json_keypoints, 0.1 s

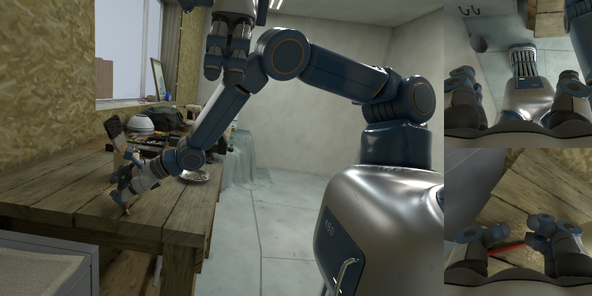R 703 -106 44, 83 9 -55, 29 -91 30, 20, tips 0 -22 108, 15 20 110, -16 21 109. L 444 59 356, 0 0 -100, 0 -100 0, 115, tips 0 72 116, 15 -71 117, -15 -71 117. Camera 422 424 325, 4 -97 -24, -99 -7 13
{"right": {"points": [602.8, -116.1, 109.4, 697.0, -87.6, 37.9, 708.6, -123.7, 49.8], "thumb": [0.0, -21.7, 108.2], "index": [15.0, 20.4, 109.6], "middle": [-15.6, 20.7, 109.4]}, "left": {"points": [443.9, 58.8, 475.5, 443.9, -8.5, 355.6, 443.9, 126.1, 355.5], "thumb": [0.0, 72.0, 115.6], "index": [15.2, -70.7, 117.3], "middle": [-15.2, -70.7, 117.3]}}

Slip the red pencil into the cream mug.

{"right": {"points": [603.8, -119.5, 114.7, 694.1, -87.8, 39.6, 708.6, -121.9, 53.1], "thumb": [0.0, -21.6, 108.3], "index": [15.0, 21.2, 109.3], "middle": [-15.2, 21.4, 109.2]}, "left": {"points": [443.8, 58.8, 475.5, 443.8, -8.5, 355.5, 443.8, 126.1, 355.5]}}
